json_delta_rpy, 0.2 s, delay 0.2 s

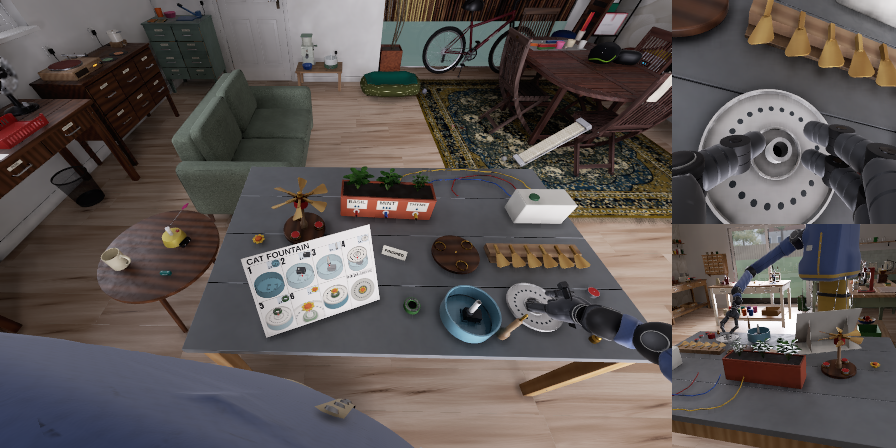R 836 -355 854, 60 18 -78, 55 -80 24, 36, tips 0 -30 176, 15 28 178, -15 29 178. Base. Camera 123 32 1713, 56 35 -75, 52 -86 -1

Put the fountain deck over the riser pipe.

{"arm": {"position": {"x": 1.6, "y": 0.7, "z": -8.4}, "grip": 0.19, "thumb": {"thumb_x": 0.0, "thumb_y": 0.9, "thumb_z": 0.2}}}
